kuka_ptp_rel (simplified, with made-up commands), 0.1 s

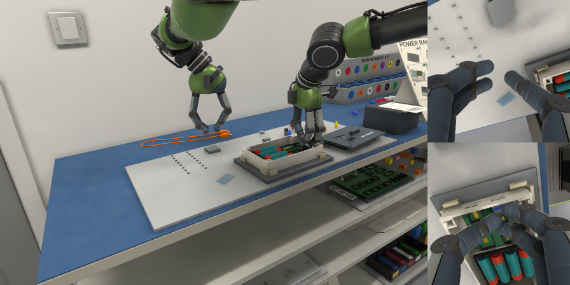R joints -29 -17 95 -29 -51 -129, 356 -113 55, -6 0 -100, -98 17 6, 0, tips 0 -5 144, 12 12 146, -12 2 145. L joints -8 9 76 38 -98 72, 476 95 106, 0 0 -100, -45 -89 0, 12, tips 0 15 146, 12 -14 146, -12 -14 146. Torso joints 841. Base. Camera -102 370 308, 84 -41 -36, -46 -89 -7

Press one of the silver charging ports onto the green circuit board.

R: PTP_REL {A1 -0.01, A2 -0.20, A3 0.89, A4 0.24, A5 -0.59, A6 -0.40}
L: PTP_REL {A1 -1.99, A2 1.29, A3 -1.62, A4 0.09, A5 1.93, A6 1.63}
L: GRIP(12.5)
